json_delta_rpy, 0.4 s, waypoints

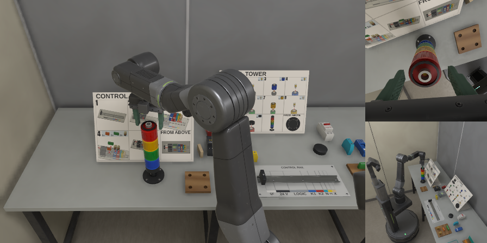R 567 79 282, 0 0 -100, -65 -76 0, 75. Base. Camera -155 313 918, 69 -35 -64, -45 -89 0

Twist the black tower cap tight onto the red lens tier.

{"arm": {"position": {"x": -17.5, "y": -62.1, "z": 32.3}, "rotation": {"roll": 0.0, "pitch": 0.0, "yaw": 6.4}}}
